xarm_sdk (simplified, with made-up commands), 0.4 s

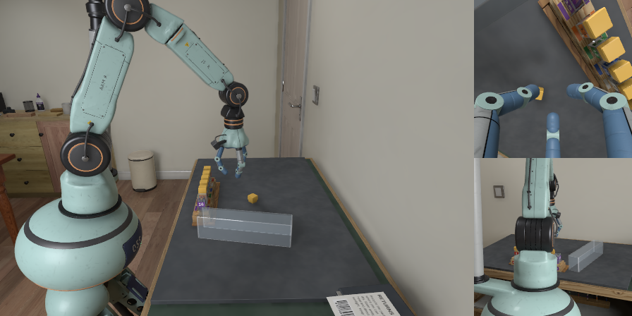R 369 136 141, 0 1 -100, -39 92 1, 41, tips 0 -28 147, 25 14 147, -24 14 146. Base. Camera 383 -762 529, -1 93 -36, 100 0 -2
arm.set_servo_cartesian([368.9, 135.7, 141.0, 179.2, 0.0, -157.0])
arm.set_gripper_position(243)
arm.move_thumb(0.0, -28.2, 146.6)
arm.move_index(25.0, 14.0, 146.9)
arm.move_middle(-24.4, 14.2, 146.2)
base.move(0.0, 0.0, 0.0)

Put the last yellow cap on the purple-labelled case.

arm.set_servo_cartesian([424.5, 156.9, 86.8, 180.2, 0.5, -142.7])
arm.move_thumb(0.0, -28.0, 146.7)
arm.move_index(24.9, 13.8, 147.0)
arm.move_middle(-24.2, 14.2, 146.3)
base.move(0.0, 0.1, 0.0)
